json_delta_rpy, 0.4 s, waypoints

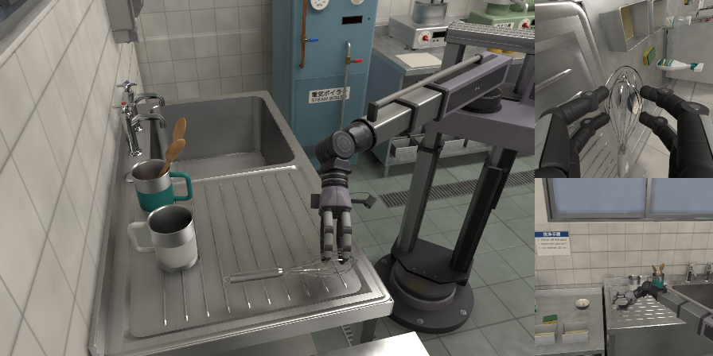R 919 -131 102, 72 37 -59, 51 29 81, 35, tips 19 -25 146, 18 27 146, -18 26 146, -18 -27 146. Camera 1510 76 736, -69 -44 -57, -53 85 -1

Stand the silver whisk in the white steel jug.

{"arm": {"position": {"x": -1.5, "y": -47.8, "z": 57.1}, "rotation": {"roll": 13.4, "pitch": -9.7, "yaw": -4.5}, "grip": 0.17, "thumb": {"thumb_x": 0.1, "thumb_y": 18.9, "thumb_z": -7.0}, "index": {"index_x": 0.0, "index_y": -29.2, "index_z": -10.8}, "middle": {"middle_x": 0.0, "middle_y": -27.6, "middle_z": -10.9}, "ring": {"ring_x": 0.0, "ring_y": 28.1, "ring_z": -10.9}}}
